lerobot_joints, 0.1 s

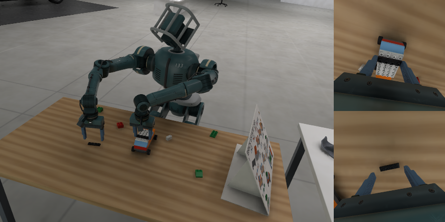R joints 93 19 -106 51 103 -81 11, 611 -172 46, -1 2 -100, 34 -94 -2, 79. L joints 106 11 -118 65 -55 81 57, 522 61 90, -19 -4 -98, 21 -98 0, 64. Torso joints 231. Base. Camera 1407 548 828, -80 -33 -50, -42 90 7
{"right_j1.pos": 93.5, "right_j2.pos": 18.7, "right_j3.pos": -106.2, "right_j4.pos": 51.0, "right_j5.pos": 103.4, "right_j6.pos": -80.7, "right_j7.pos": 10.5, "right_grip.pos": 72, "left_j1.pos": 106.1, "left_j2.pos": 11.0, "left_j3.pos": -118.3, "left_j4.pos": 65.3, "left_j5.pos": -54.7, "left_j6.pos": 80.9, "left_j7.pos": 56.9, "left_grip.pos": 58, "t1.pos": 230.8, "forward.pos": 0.0, "left.pos": 0.0, "turn_left.pos": 0.0}

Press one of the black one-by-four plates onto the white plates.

{"right_j1.pos": 91.2, "right_j2.pos": 18.3, "right_j3.pos": -106.1, "right_j4.pos": 50.0, "right_j5.pos": 102.3, "right_j6.pos": -78.9, "right_j7.pos": 9.8, "right_grip.pos": 72, "left_j1.pos": 106.3, "left_j2.pos": 11.2, "left_j3.pos": -118.2, "left_j4.pos": 65.7, "left_j5.pos": -54.8, "left_j6.pos": 80.8, "left_j7.pos": 57.2, "left_grip.pos": 71, "t1.pos": 230.6, "forward.pos": 0.0, "left.pos": 0.0, "turn_left.pos": 0.0}
